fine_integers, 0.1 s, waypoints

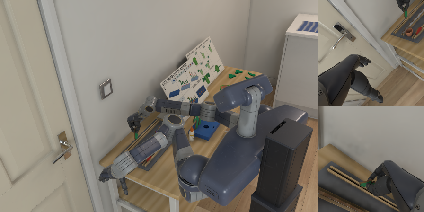R 717 -10 859, 0 0 -100, 97 25 0, 0, tips 15 37 124, 16 53 125, 6 44 64, -10 41 57, -21 41 52. L 398 341 950, 0 0 -100, -100 0 0, 96, tips 15 12 123, 21 -106 124, 4 -106 125, -13 -107 122, -28 -104 102. Base. Camera -373 765 1891, 63 -55 -55, -69 -72 -5
71732,-959,85930,19188,24840,-58,0,1461,3746,12352,1640,5310,12495,640,4439,6354,-983,4143,5666,-2146,4089,5158,39803,34062,95024,-22213,22214,30,9600,1509,1204,12307,2107,-10567,12423,400,-10620,12530,-1251,-10688,12155,-2811,-10438,10221,0,0,0

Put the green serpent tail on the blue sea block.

71710,-929,86948,19179,24840,-44,84,1659,4984,11912,1920,3987,11908,638,4478,6322,-1003,4357,5556,-2151,4197,5048,39807,33977,95056,-22206,22210,25,9600,1509,1204,12307,2107,-10567,12423,400,-10620,12530,-1251,-10688,12155,-2812,-10438,10221,50,78,-4
